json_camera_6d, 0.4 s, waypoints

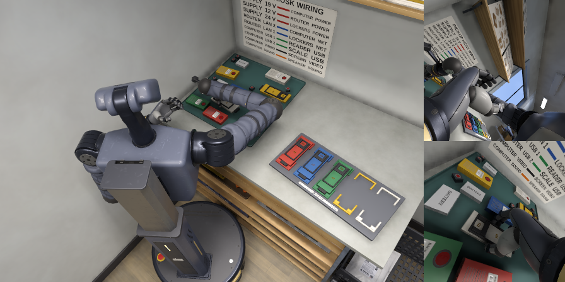R 65 -201 1543, 15 58 80, 70 -64 33, 52, tips 15 14 125, 23 80 125, 6 80 125, -10 40 61, -21 40 55. L -154 -116 1196, 65 20 -73, -43 89 -14, 52, tips 15 -14 124, 21 -80 125, 4 -80 125, -12 -81 122, -27 -83 109. Base. Camera 1154, -15 -58 -80
{"right": {"position": [0.065, -0.201, 1.543], "rotation": [-0.703, -0.508, 0.497, 0.695, -0.637, 0.332], "gripper": 0.052, "thumb": [0.015, 0.014, 0.125], "index": [0.023, 0.080, 0.125], "middle": [0.006, 0.080, 0.125], "ring": [-0.010, 0.040, 0.061], "little": [-0.021, 0.040, 0.055]}, "left": {"position": [-0.154, -0.116, 1.196], "rotation": [-0.626, -0.404, -0.667, -0.427, 0.893, -0.140], "gripper": 0.052, "thumb": [0.015, -0.014, 0.124], "index": [0.021, -0.080, 0.125], "middle": [0.004, -0.080, 0.125], "ring": [-0.012, -0.081, 0.122], "little": [-0.027, -0.083, 0.109]}, "base": [0.000, 0.000, 0.000]}

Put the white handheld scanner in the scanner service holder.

{"right": {"position": [0.066, -0.222, 1.509], "rotation": [-0.691, -0.519, 0.504, 0.708, -0.627, 0.324], "gripper": 0.037, "thumb": [0.018, 0.049, 0.115], "index": [0.022, 0.061, 0.122], "middle": [0.005, 0.062, 0.120], "ring": [-0.010, 0.041, 0.057], "little": [-0.021, 0.040, 0.052]}, "left": {"position": [-0.154, -0.116, 1.196], "rotation": [-0.627, -0.403, -0.667, -0.427, 0.894, -0.140], "gripper": 0.052, "thumb": [0.015, -0.013, 0.124], "index": [0.021, -0.080, 0.125], "middle": [0.004, -0.080, 0.125], "ring": [-0.012, -0.080, 0.122], "little": [-0.028, -0.084, 0.110]}, "base": [0.000, 0.000, 0.000]}
